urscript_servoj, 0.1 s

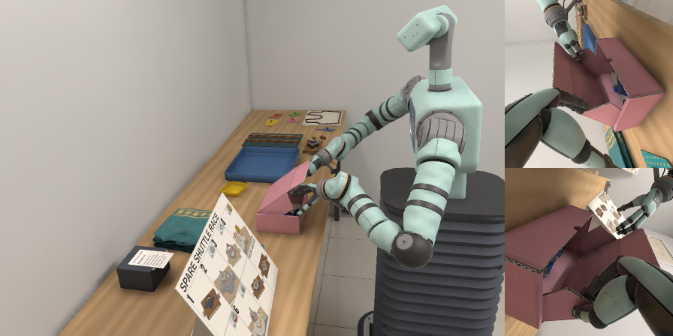R joints 34 51 -58 118 -1 -33 7, 483 -91 121, 89 2 -46, 3 99 11, 0, tips 12 23 104, 17 33 102, 4 35 104. L joints 14 51 -33 133 29 -53 -4, 435 158 144, 75 12 -65, -29 95 -16, 81, tips 12 11 103, 17 -89 104, 4 -90 105. Torso joints 289. Base. Camera 230 1379 821, 25 -88 -40, -97 -25 -6
servoj([0.5986, 0.8986, -1.0142, 2.0548, -0.0237, -0.5760, 0.1164]) # right
rq_move(255) # right
set_thumb([0.012, 0.023, 0.104]) # right
set_index([0.017, 0.033, 0.102]) # right
set_middle([0.004, 0.035, 0.104]) # right
servoj([0.2503, 0.8882, -0.5778, 2.3218, 0.4987, -0.9180, -0.0769]) # left
rq_move(0) # left
set_thumb([0.012, 0.011, 0.103]) # left
set_index([0.017, -0.089, 0.104]) # left
set_middle([0.004, -0.090, 0.105]) # left
set_torso([0.289])
set_base([0.000, 0.000, 0.0000])

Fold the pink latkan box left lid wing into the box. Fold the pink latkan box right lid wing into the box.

servoj([0.5971, 0.8978, -1.0137, 2.0504, -0.0256, -0.5710, 0.1170]) # right
set_thumb([0.014, 0.040, 0.099]) # right
set_index([0.015, 0.023, 0.096]) # right
set_middle([0.004, 0.031, 0.102]) # right
servoj([0.3368, 0.8455, -0.5058, 2.3239, 0.7161, -1.1869, 0.1537]) # left
set_thumb([0.013, 0.010, 0.103]) # left
set_index([0.018, -0.089, 0.104]) # left
set_middle([0.003, -0.089, 0.105]) # left
